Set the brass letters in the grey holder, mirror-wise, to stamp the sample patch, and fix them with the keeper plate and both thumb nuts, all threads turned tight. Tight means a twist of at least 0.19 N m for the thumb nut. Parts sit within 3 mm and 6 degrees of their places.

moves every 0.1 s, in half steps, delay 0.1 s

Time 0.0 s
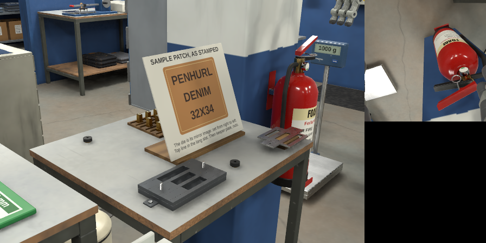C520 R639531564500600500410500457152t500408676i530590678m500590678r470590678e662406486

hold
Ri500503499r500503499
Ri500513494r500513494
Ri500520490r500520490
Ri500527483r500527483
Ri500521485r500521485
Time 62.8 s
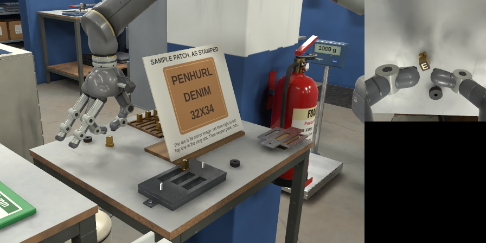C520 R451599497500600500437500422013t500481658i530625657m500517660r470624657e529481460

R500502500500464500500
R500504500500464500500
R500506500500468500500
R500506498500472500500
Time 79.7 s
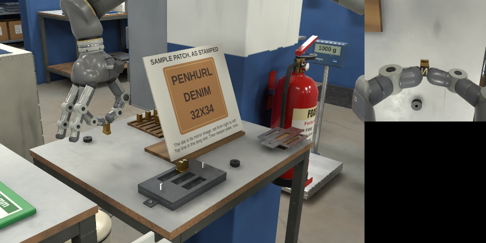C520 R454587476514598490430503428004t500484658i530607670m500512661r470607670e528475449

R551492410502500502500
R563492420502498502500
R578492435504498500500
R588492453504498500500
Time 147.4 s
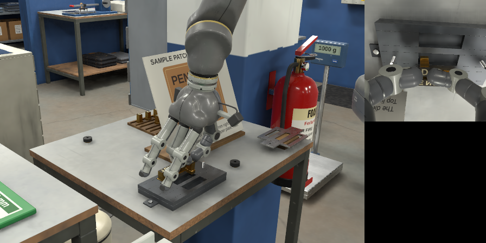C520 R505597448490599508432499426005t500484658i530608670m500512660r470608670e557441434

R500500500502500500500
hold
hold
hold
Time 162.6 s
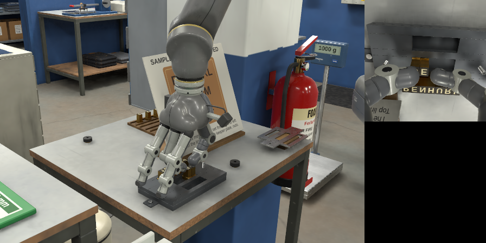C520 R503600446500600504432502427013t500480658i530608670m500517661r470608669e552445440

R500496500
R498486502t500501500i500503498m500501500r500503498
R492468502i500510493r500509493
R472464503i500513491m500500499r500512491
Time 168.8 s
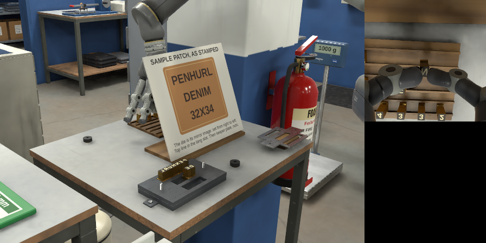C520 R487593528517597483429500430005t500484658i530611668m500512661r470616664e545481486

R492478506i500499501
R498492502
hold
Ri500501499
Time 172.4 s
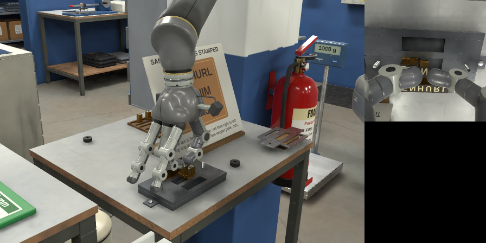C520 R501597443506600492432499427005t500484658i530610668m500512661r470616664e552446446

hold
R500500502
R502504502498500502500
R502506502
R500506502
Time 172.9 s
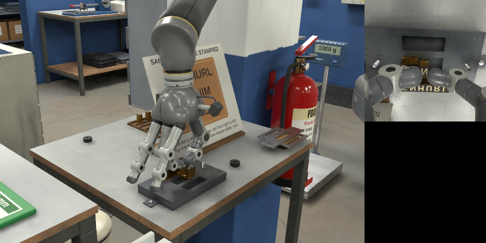C520 R501598444505599492432497427005t500484658i530610668m500512661r470616664e552446447

R500504500
R502502498
R504502500498500500500
R500502502494500496500
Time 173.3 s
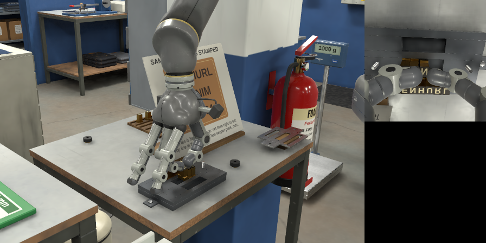C520 R501598444505599491432497427005t500484658i530610668m500512661r470616664e551447447

R498504506492500490500
R496506508490500488500
R498504504490500490500
hold
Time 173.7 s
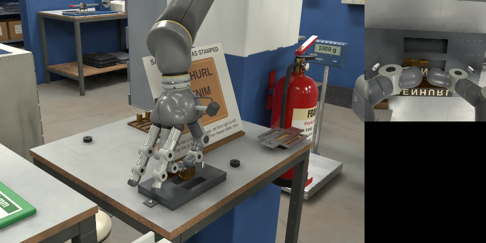C520 R501599445512598485432497427005t500484658i530610668m500512661r470616664e549451453

hold
R500500500
hold
Rt500501499m500497498
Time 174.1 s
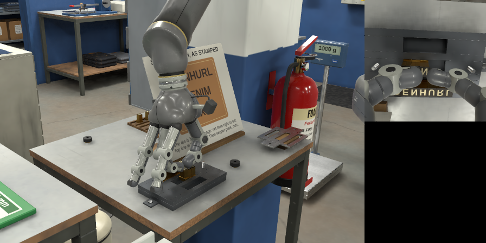C520 R501599445513598483432496427005t500484658i530610668m500512661r470616664e549451453

Rt500501500m500499500
Rt500499500m500501500
Rt500497500m500503500
Rt500496500m500504500
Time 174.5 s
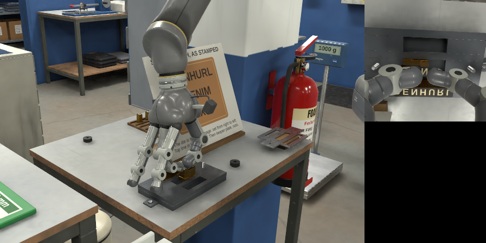C520 R501599445513598483432496427005t500484658i530610668m500512661r470616664e549451453

hold
Rt500497500
hold
hold
R500498500
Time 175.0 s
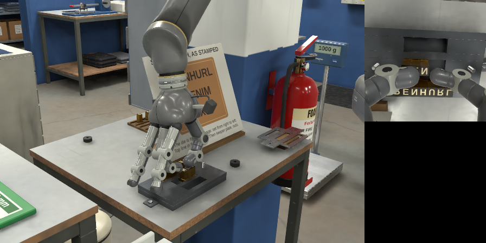C520 R501599445513598483432496427013t500480658i530610668m500516661r470616664e549451453

R498488500
R492470500t500501500i500505496m500501499r500503497
R476462503502500500500i500510493r500506495
R448472508i500511492r500505496
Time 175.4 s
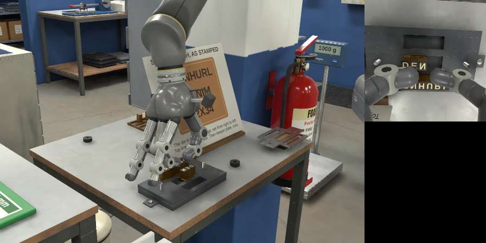C520 R498594445513598484432497427013t500480658i530615665m500517660r470617664e551449452

R420486513502500502500i500508494
R407498521502502502500i500505496r500505496
R403502527504502502500i500503497
R403506535504500504500i500502498r500503497
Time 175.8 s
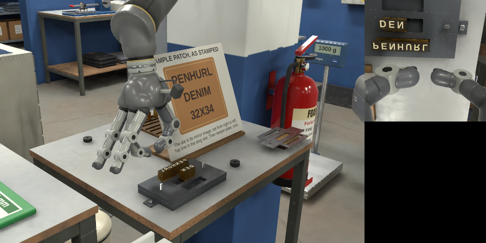C520 R479592450512598486431498428013t500481658i530623658m500517660r470622660e542457452

R408506545r500503497
R418506561502502504500r500504497
R427506575504502504500
R439504584504502504500r500502498
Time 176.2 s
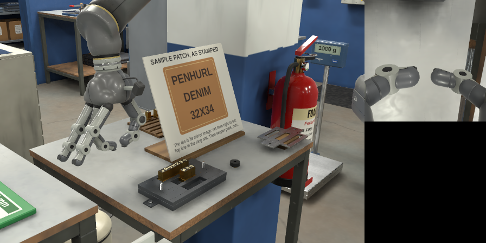C520 R460593463510599488431498428013t500481658i530624657m500517660r470624658e533470456

R451504594504500506500r500501499
R466504599504500506500
R480504603504502504500
R494502604504502504500
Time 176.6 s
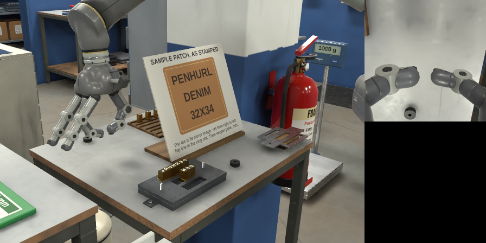C520 R452594485508599490430498428013t500481658i530624657m500517660r470625657e530481464

R510500604504500504500
R526498601504500504500
R535498597504502504500
R545496592504502504500
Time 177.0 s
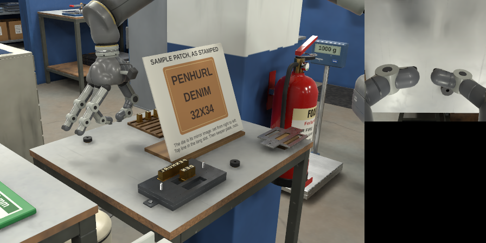C520 R457594507505600493430499429013t500481658i530624657m500517660r470625657e534484473

R555494588
R563492586504500502500
R567492582504502502500
R569490578504502504500
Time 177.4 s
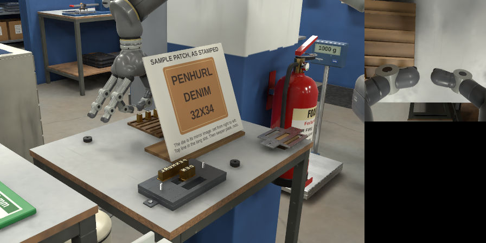C520 R470593527503600495429499429013t500481658i530624657m500517660r470625657e542479482

R573490575504500502500
R575492573504500502500
R575496569504502502500
R572498561504502502500
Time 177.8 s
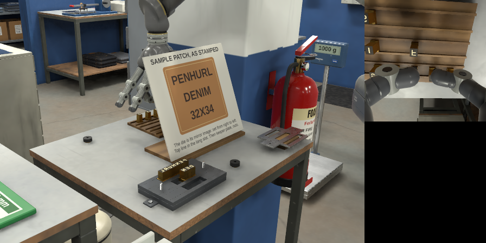C520 R487591543501600498429500430013t500481658i530624657m500517660r470625657e552473488

R564506552
R551518536502500500500
R535528523502500500500
R520532509
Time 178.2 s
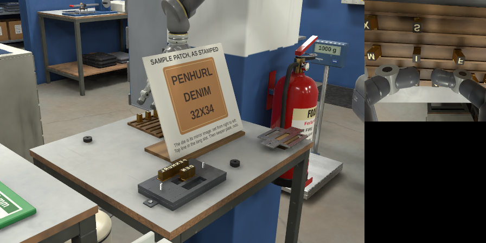C520 R499595552500600500429500430013t500481658i530624657m500517660r470625657e558473493

R508526500
R502514498
hold
hold
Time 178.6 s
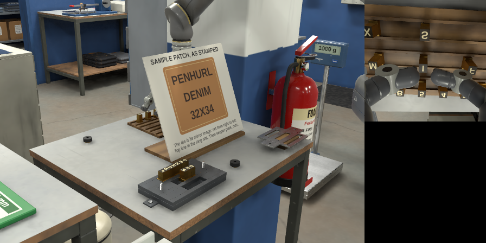C520 R500599552500600500428500430013t500481658i530624657m500517660r470625657e557474494

hold
R500506502500502500500
R502512504
R502514502
R500510500
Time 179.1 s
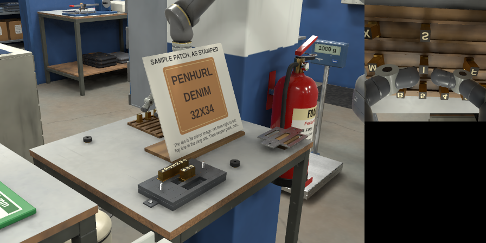C520 R500600552500600500428500431013t500481658i530624657m500517660r470625657e557475494

hold
R500500500
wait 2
Rt500505500m500495500
hold
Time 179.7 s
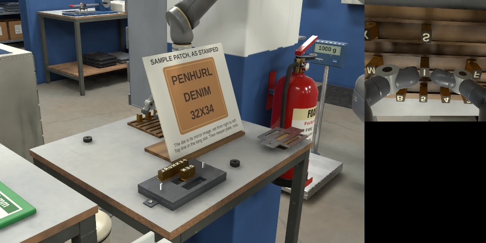C520 R500601552500600500428500431013t500481658i530624657m500517660r470625657e557476494

Rm500495500
Rt500504500m500495500
Rt500499500m500499500
Rt500500499i500497503m500498498r500496503
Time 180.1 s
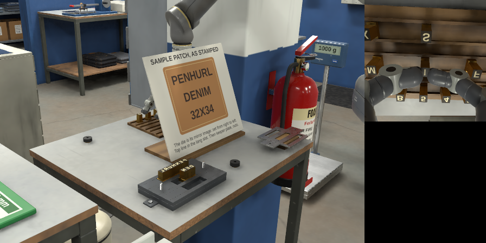C520 R500601552500600500428500431005t500485658i530624657m500513661r470625657e557476494

Rt500502499i500495504m500496498r500494505
Rt500502499i500493506r500493506
Ri500494505m500497499
Rr500496503
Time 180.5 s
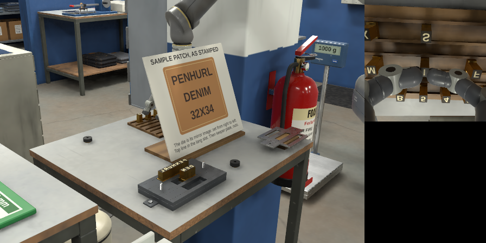C520 R500601552500600500428500431005t500484658i530619662m500512661r470618662e557476494

Ri500497502r500497502
hold
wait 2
R500498500
R500494500
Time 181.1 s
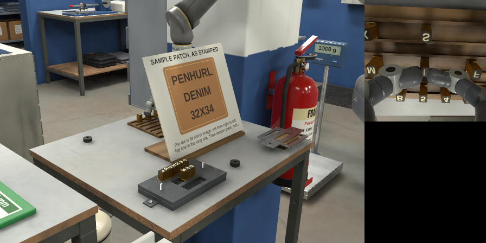C520 R500601552500600500428500431005t500484658i530615665m500512661r470615665e557476494

R500486500
R500480500
R498470500
R498462502
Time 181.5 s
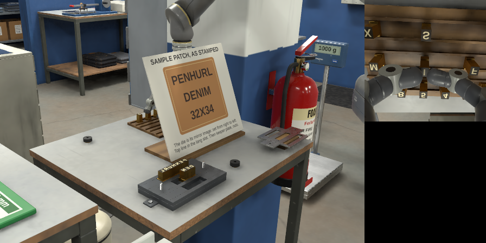C520 R500598552500600500428500431005t500484658i530615665m500512661r470615665e558473493

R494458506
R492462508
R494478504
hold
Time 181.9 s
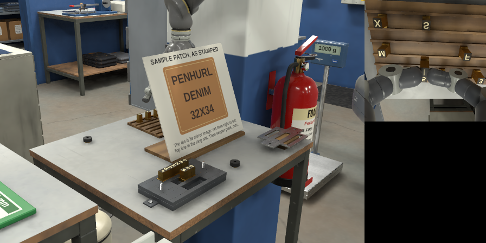C520 R499589553500600500428500431005t500484658i530615665m500512661r470615665e559471492

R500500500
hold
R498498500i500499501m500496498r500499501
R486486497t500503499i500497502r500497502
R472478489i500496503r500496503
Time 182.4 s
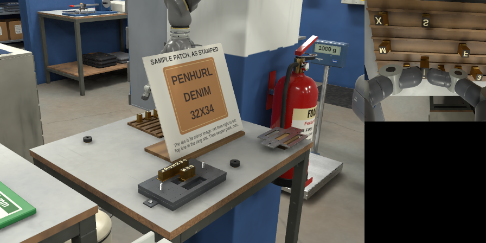C520 R497588553500600500428500431004t500484658i530614666m500512661r470614666e558471492

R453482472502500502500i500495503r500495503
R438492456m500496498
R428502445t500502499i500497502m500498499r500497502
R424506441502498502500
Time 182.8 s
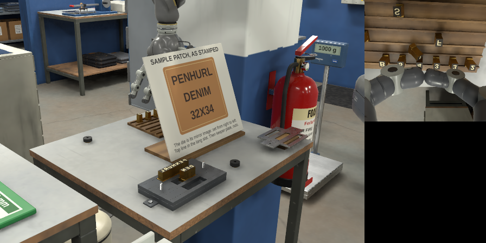C520 R484586545500600501428500431000t500487657i530609669m500508659r470609669e552472487

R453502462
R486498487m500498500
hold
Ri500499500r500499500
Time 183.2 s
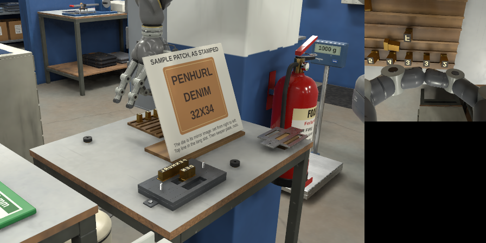C520 R478586540499600502428500430000t500487657i530608669m500508659r470608669e549473485

Ri500500499r500500499
Ri500501499r500501499
R510506508500504500500t500499500i500504498m500501500r500504498
R523514519498508500500t500492501i500508495m500509501r500510494
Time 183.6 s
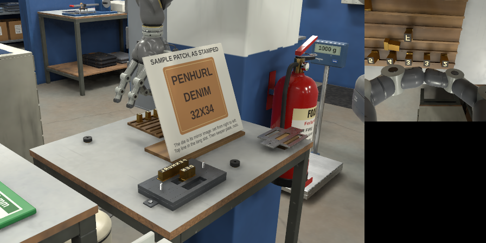C520 R479587540499600502428500431000t500487657i530609668m500508659r470609668e549473485

R537520533496514502500t500486502i500512492m500516501r500514490
R550522542494518502500t500487500i500512491m500516500r500512490
R543532534496516502500i500509493m500510500
R525544521496512502500t500495500m500505500
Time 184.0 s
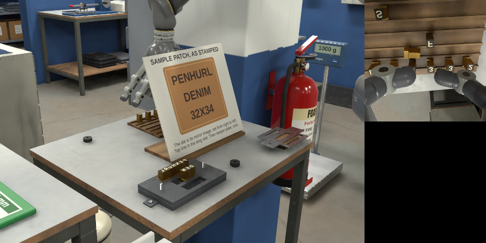C520 R488592548497600499420497440027t500474658i530623659m500524660r470623658e553475490

R510544510498508500500t500498500
R506536504
R502520498
R500508498
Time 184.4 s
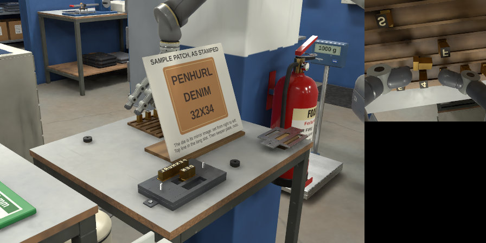C520 R490600549497600498418496443031t500472658i530625657m500526660r470624657e553479493

hold
hold
R502506500500496500500
R504514500500492500500
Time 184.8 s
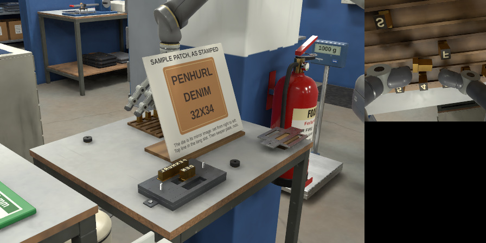C520 R490601549497600498419497442031t500472658i530625657m500526660r470624657e553479493

R502518500500494500500
R500514500
R498510500
R500508500
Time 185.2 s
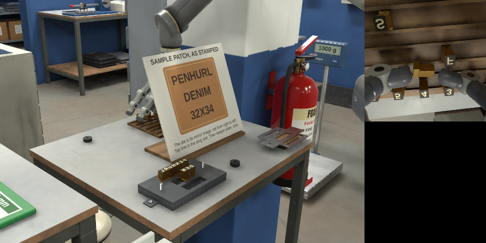C520 R490604549497600498420497440031t500472658i530625657m500526660r470624657e552481494

R500506500
hold
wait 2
Rt500506500m500495500
hold
